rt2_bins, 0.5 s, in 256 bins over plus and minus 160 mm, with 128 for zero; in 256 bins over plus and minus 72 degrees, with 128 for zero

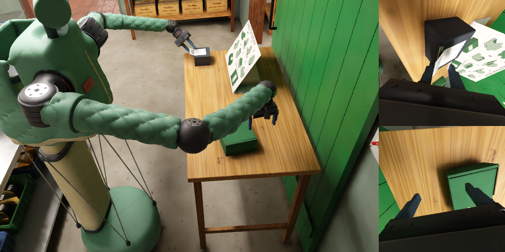R 878 110 166, 0 0 -100, -94 -33 0, 110. L 442 889 97, 68 -40 -61, 70 11 71, 34. Base. Camera 749 -1006 1263, -14 70 -70, 99 13 -7

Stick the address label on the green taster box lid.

0 127 128 129 128 127 128 153 128 128 128 128 128 128 255 128 128 128
